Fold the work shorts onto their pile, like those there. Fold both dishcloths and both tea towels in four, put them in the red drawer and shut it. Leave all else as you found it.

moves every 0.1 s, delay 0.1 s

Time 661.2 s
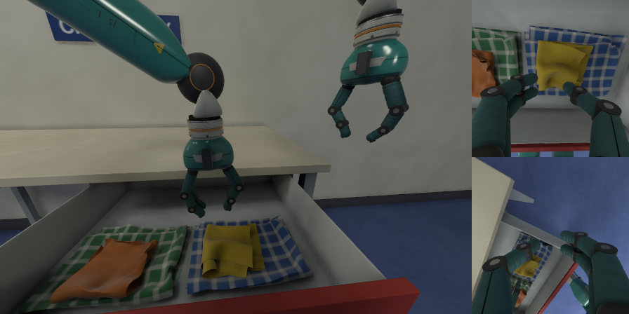C520 R561516329510599499560493420029t500476645i512522646m488523646e611442284 L488552318504600501599496510037t500528645i512473647m488473647e426454295 E494520

L496507485499500510500t500519500i500480500m500480500
L496509485499500510500m500487500
L497510486499500510500
L498510487499500511500
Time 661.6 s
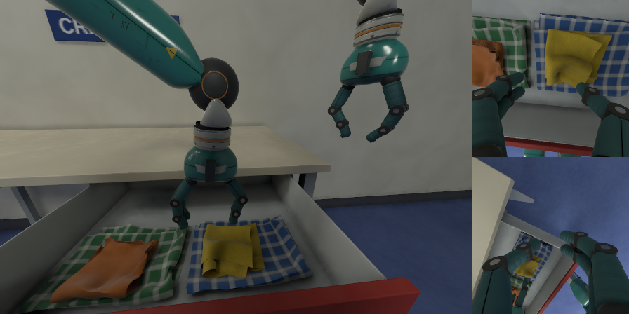C520 R561516329510599499560493420029t500476645i512522646m488523646e611442284 L486555312490600499599510510080t500549646i512452647m488452647e433454296 E494520

L499510489499500511500t500501500
L500512491499500510500
L501513491499500508500
L501514492
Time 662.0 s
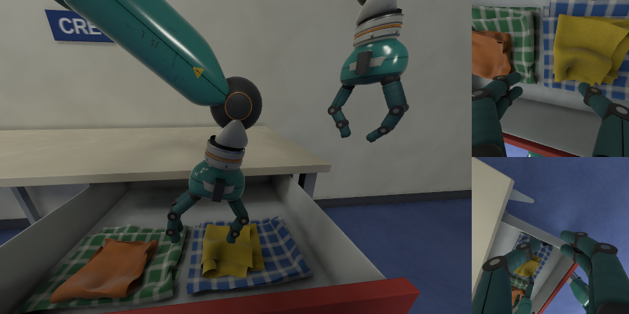C520 R561516329510599499560493420029t500476645i512522646m488523646e611442284 L485560307474597497596526510083t500551645i512450647m488450647e443457296 E494520

L501515493500500501500
L500516495
L501517496
L502517497e508510500
